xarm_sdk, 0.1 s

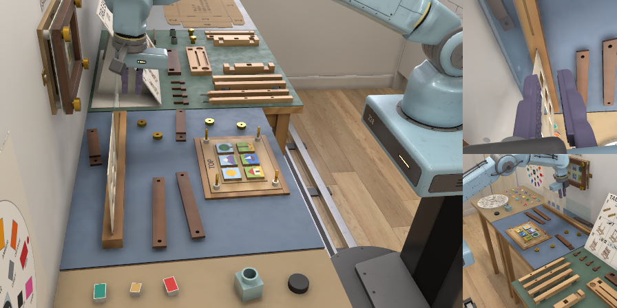R 770 -25 193, 10 0 -100, -99 -1 -10, 16. Base. Camera 715 882 640, -16 -81 -56, -99 15 6
arm.set_servo_cartesian([770.1, -24.5, 192.8, -174.3, -0.1, -89.5])
arm.set_gripper_position(183)
base.move(0.0, 0.0, 0.0)

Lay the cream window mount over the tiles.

arm.set_servo_cartesian([769.9, -24.5, 193.1, -174.3, -0.1, -89.4])
base.move(0.1, 9.8, 0.0)
